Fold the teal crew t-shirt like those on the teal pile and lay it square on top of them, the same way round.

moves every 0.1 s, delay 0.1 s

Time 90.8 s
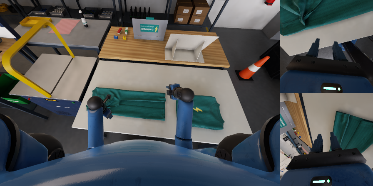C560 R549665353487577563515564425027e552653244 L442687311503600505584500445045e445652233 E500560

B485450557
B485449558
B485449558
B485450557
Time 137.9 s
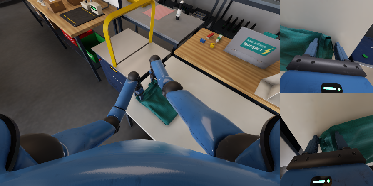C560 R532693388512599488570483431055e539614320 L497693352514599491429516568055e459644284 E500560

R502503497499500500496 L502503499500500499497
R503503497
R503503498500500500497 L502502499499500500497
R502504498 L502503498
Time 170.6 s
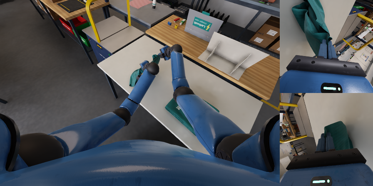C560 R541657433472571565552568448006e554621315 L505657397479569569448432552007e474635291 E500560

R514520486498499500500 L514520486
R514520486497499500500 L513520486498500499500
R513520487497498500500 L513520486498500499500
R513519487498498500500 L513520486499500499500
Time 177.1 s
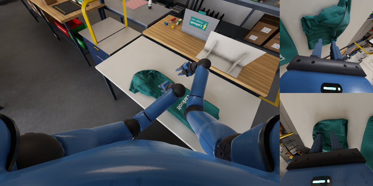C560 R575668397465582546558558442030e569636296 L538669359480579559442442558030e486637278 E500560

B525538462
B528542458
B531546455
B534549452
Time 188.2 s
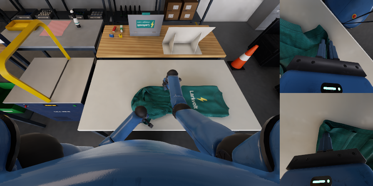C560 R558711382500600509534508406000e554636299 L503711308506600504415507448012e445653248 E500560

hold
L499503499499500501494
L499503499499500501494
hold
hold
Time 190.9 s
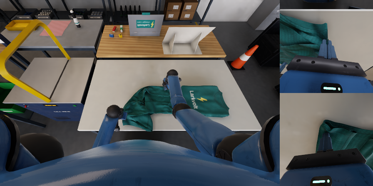C560 R558711382500600509534508406000e554636299 L465697312507598517402503521005e438651226 E500560

L478499515500513504500
L478499516501513504500
L479499516501513503500
L480499516501513503500
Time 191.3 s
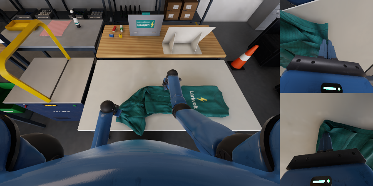C560 R558711382500600509534508406000e554636299 L455697318505598516408498540005e442652230 E500560

L481500517501513504500
L482500518500513504500
L483501519500513504500
L483501519500513504500
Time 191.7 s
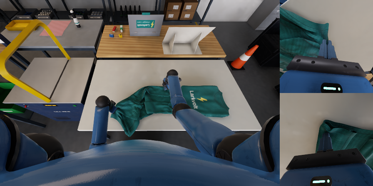C560 R558711382500600509534508406000e554636299 L447697326504599516418494558005e444653237 E500560

L483501520500512504500
L484501521500512504500
L485501522499512503500
L485501522499512503500
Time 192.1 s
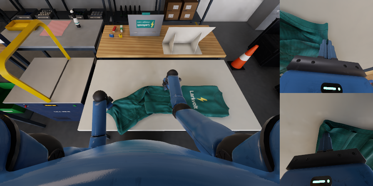C560 R558711382500600509534508406000e554636299 L440697335501599515431490572005e444653246 E500560

L486501522499512503500
L486501523499511503500
L487501522499511503500
L488501522499511502500
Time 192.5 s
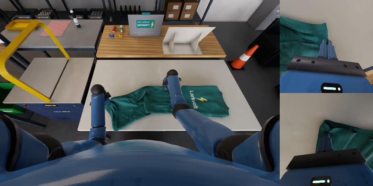C560 R558711382500600509534508406000e554636299 L433698345500599513445489583005e443653257 E500560

L489501522499511501500
L490502522499510501500
L490502522499510502500
L491502522499510502500
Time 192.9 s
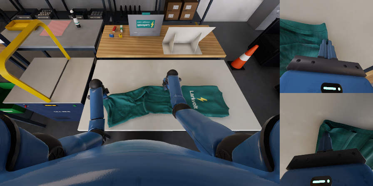C560 R558711382500600509534508406000e554636299 L428699354500599511460490591005e441651268 E500560

L492502522499509501500
L492502522499509501500
L492502522499509501500
L492502522499509501500
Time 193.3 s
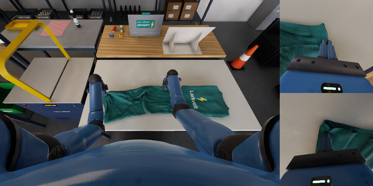C560 R558711382500600509534508406000e554636299 L424700364500600509473491596005e439647279 E500560

L493502521499509501500
L493503520499508501500
L493503520499507501500
L494503519499507501500
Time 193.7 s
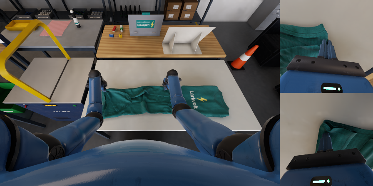C560 R558711382500600509534508406000e554636299 L421701373499600507486493599005e436642289 E500560

L495504519500507500500
L495504518500507500500
L495504518500507501500
L496504516500506501500
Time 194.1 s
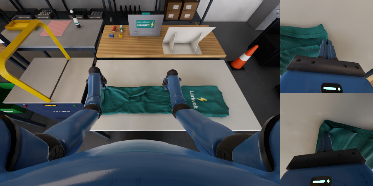C560 R558711382500600509534508406000e554636299 L419703381500600507496493600005e434636298 E500560

L498502510
L500500504500501500500
hold
hold
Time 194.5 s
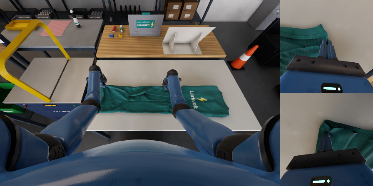C560 R558711382500600509534508406000e554636299 L418703385499600507501493600005e433632304 E500560

hold
L500501500
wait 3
L499501500
L497502500
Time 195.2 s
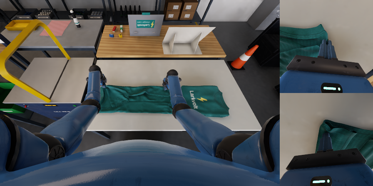C560 R558711382500600509534508406000e554636299 L418704385499600507500493600005e433632303 E500560

L496503500
L496504500
L495504500
L495504500
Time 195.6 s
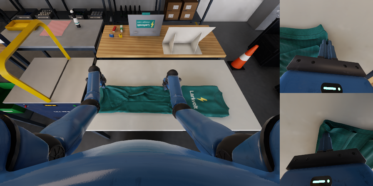C560 R558711382500600509534508406000e554636299 L416705384500600506500494600005e432632304 E500560

L495505500
L495504500
L496503500
L497503500
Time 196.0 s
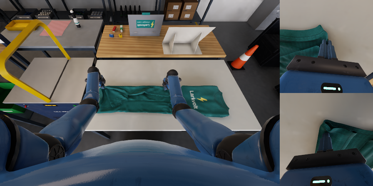C560 R558711382500600509534508406000e554636299 L414707384500600506500494600005e431631304 E500560

hold
hold
hold
hold
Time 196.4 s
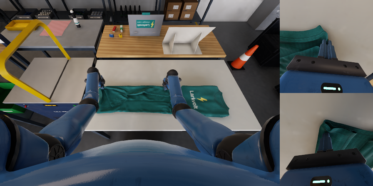C560 R558711382500600509534508406000e554636299 L413708384499600507500493600005e431631304 E500560

hold
L501500501
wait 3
L499501501
L497501501
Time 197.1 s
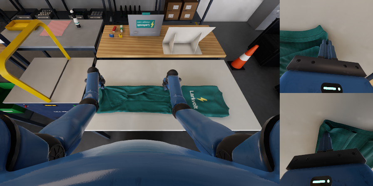C560 R558711382500600509534508406000e554636299 L413708384499600507500493600005e431631304 E500560

L496501500
L495501500501501499500
L495501501
L495500501
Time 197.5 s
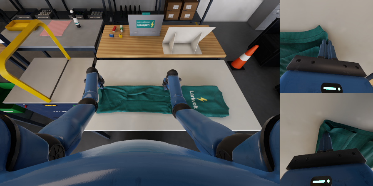C560 R558711382500600509534508406000e554636299 L411708384501600507501493600005e430631305 E500560

L496500501
L497501500
hold
hold
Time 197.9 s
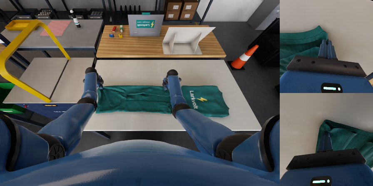C560 R558711382500600509534508406000e554636299 L410708384501600507501493600005e429630305 E500560

hold
hold
L500500500500500500531
hold
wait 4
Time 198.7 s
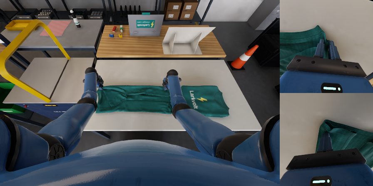C560 R558711382500600509534508406000e554636299 L410708384501600507501493600026e429630305 E500560

hold
hold
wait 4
R500497499 L500496501
R500487499 L501487501
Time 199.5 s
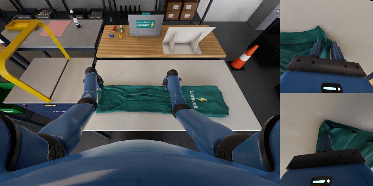C560 R558711382500600509534508406000e554636299 L410708384501600507501493600036e429630305 E500560

R500479499 L501481501
R500475498 L501480500
R500475497 L502480500500499500500
R500475498 L502480500
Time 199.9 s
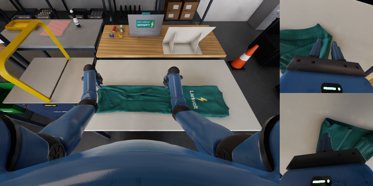C560 R558702381500600509534508406000e554638297 L410700384500600507501493600036e429632303 E500560

R501480495500502500500 L501483495
R501488488500503501500 L501490486500500501500
R500493479501504501500 L502493478501500501500
R500493474502505501500 L503493472502500500500
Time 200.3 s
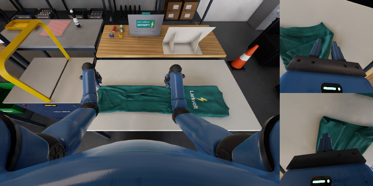C560 R558694377500600509531509405000e554640293 L411694380499600508500492600036e431635299 E500560

R500492470502506501500 L502492468503500499500
R500491468502507500500 L502491466503500500500
R499491467502507500500 L503491465502500500500
R499492467502507501500 L503492465502500500500
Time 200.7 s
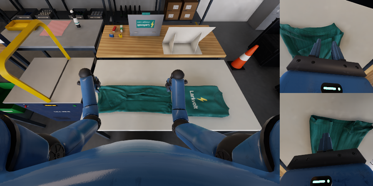C560 R558690364500599513521513403000e554647280 L412690366500599512500488599036e433644285 E500560

R500492468502506501500 L503492466502500500500
R501492470502506501500 L503492468502500500500
R500493473501506501500 L502493471502500500500
R500494477501505501500 L502494475
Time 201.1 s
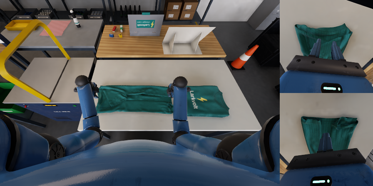C560 R558687350500599517512517402000e553651265 L413686352499599516500484599036e437650270 E500560

R500496485 L502496484501500500500
R500498494500501500500 L501498494
hold
hold
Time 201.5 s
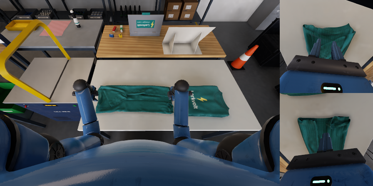C560 R558685345500598518508518402000e553652259 L414685346499598518500482598036e438652263 E500560

hold
hold
L500500499
L499500499
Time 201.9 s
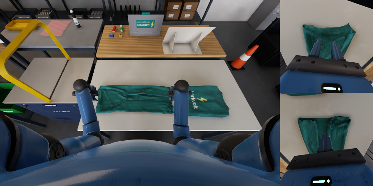C560 R558685345500598517508517402000e553652259 L414685346499598518500482598036e438651263 E500560

L499500499
hold
hold
R495506495499501500524 L500502497499500500496
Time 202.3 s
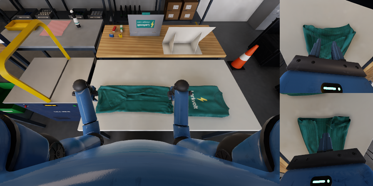C560 R558685345500598517508517402000e553652259 L414685346499598518500482598036e438652263 E500560

R488512491497502500500 L501504493
R483516488496502500500 L500506490499500499500
R481517486496503501500 L500507489
R480519486495503501500 L500508488499499500500
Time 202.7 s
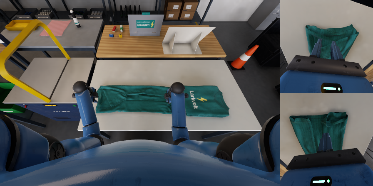C560 R552691341500599513505513401002e552653257 L414687342500599516500484599032e439652261 E500560

R480519487495503500500 L500509487498499500500
R483516488496503500500 L500510487498499500500
R487514490497502501500 L501510486498500500500
R494515494498501501500 L501510486498500500500
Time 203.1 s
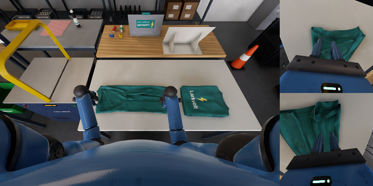C560 R544699335500600506500506400024e551653253 L414691337500599514499486599032e440653256 E500560

R501517498498501500500 L500510486498499500500
R504517500 L500510486498499500500
R505516500499500500500 L501509488
R508510500 L501508488499500500500
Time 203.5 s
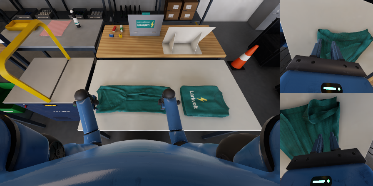C560 R544706334500600504499504400024e551653253 L414696331500599511498489599032e442653252 E500560

R511503500 L500507489498500500500
R512500499 L500507490498499499500
R512500499 L501506492
R512500500 L500506496499500500500
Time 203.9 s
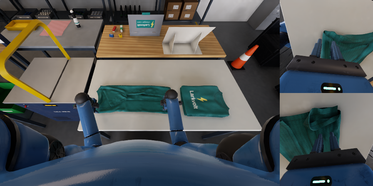C560 R549708334500600503499503400024e552653253 L414699326501600509497491600032e443653248 E500560

R512500500 L500507499
R512500500 L500508500
R512500499 L500510500499500500500
R512500499 L500510500
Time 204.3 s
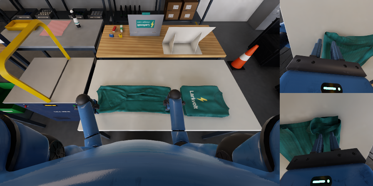C560 R554708334500600503499503400024e552653252 L414703325501600508497492600032e444653247 E500560

R513501499 L500510500499500500500
R513501500 L500510499
R511501500 L500510500499500500500
R506502500 L500509500
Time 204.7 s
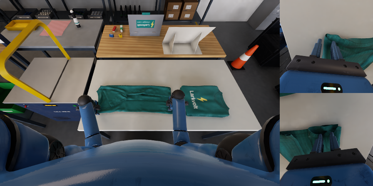C560 R560709334500600503499503400024e553653252 L414707325501600506497494600032e444653248 E500560

R502504499 L500507500499500500500
hold
R500501500
hold
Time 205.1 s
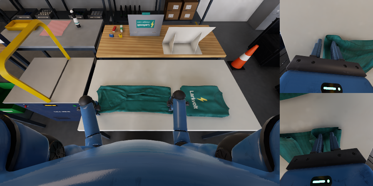C560 R561710334500600503499503400024e553653252 L414710325501600505497495600032e443653248 E500560

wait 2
R500501500 L500501500
R500502500
R500503500 L500501500
R500503500 L500501500
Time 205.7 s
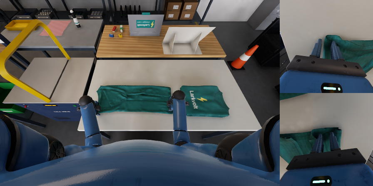C560 R561710334500600503499503400024e553653253 L414710325501600505497495600032e443653248 E500560

L500501500
R500502500 L501501500
L501501501
L500501501
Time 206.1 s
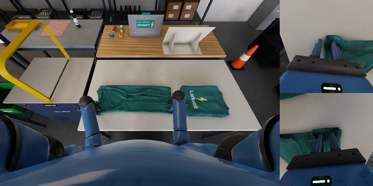C560 R561711334500600503499503400024e553653253 L414711325501600505497495600032e444653248 E500560

L500501500
L500501500
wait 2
L500500500500500500497
hold
R500503500 L500500501
hold
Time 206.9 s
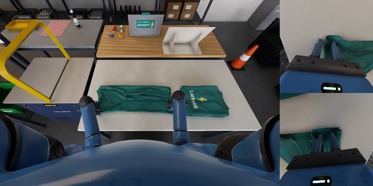C560 R561711334500600503499503400024e553653253 L414711326501600505497495600032e443653248 E500560

R500502500 L500500500500500500496
L500500500500500500497
hold
L500500500500500500497
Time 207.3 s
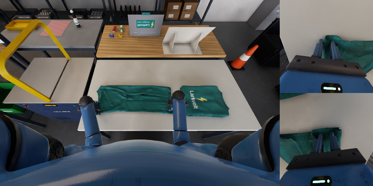C560 R561711334500600503499503400024e553653253 L414711326501600505497495600026e443653248 E500560

hold
L501501500500500500497
hold
L500502501499500500497
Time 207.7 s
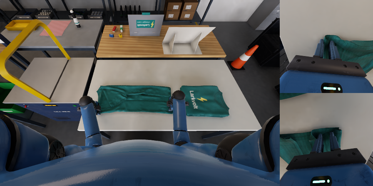C560 R561711334500600503499503400024e553653253 L414711326501600506497495600020e444653248 E500560

hold
L500502500500500501497
hold
L500502500500500500497
